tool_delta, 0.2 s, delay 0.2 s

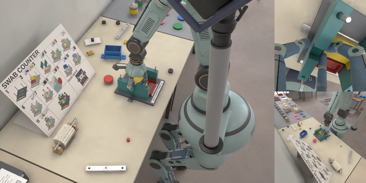R 8 944 826, -3 100 -2, 45 4 89, 27, tips 0 -30 146, 14 11 143, -11 12 144. Base. Camera 1013, 2 77 64, 100 -2 0

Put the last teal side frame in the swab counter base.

R500500492500500500517i511503502m484503502
